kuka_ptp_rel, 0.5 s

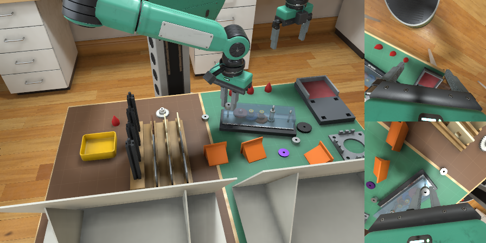R joints 109 25 -116 101 -76 70 132, 566 -85 76, 0 0 -100, -89 -46 0, 22. L joints 91 54 -80 126 97 -98 73, 451 218 153, 0 0 -100, 0 100 0, 110. Torso joints 521. Camera 1158 -494 673, -67 29 -68, 43 90 -5

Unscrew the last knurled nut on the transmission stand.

R: PTP_REL {A1 -2.15, A2 1.00, A3 2.53, A4 0.20, A5 -2.13, A6 1.77, A7 -37.32}
R: GRIP(0.0)
L: PTP_REL {A1 -0.12, A2 -0.01, A3 -0.09, A4 0.01, A5 -0.16, A6 0.10, A7 -0.01}
SET_torso({t1 1.3})
